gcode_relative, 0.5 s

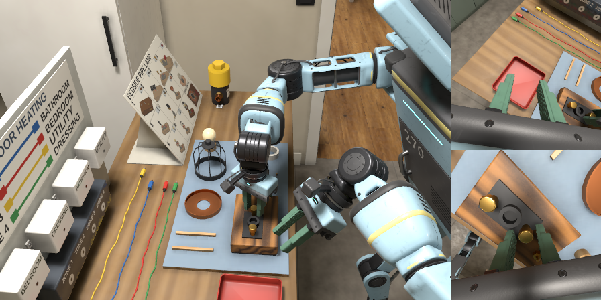R 518 -51 86, 0 0 -100, 67 -74 0, 30. L 506 178 240, 71 6 -71, 8 -100 0, 35. Base. Camera 680 700 927, -10 -76 -64, -99 16 -4

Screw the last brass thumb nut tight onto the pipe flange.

T1 G91 G1 X-0.1 Y0.0 Z-1.1 A0.0 B0.0 C-17.3 S9.4
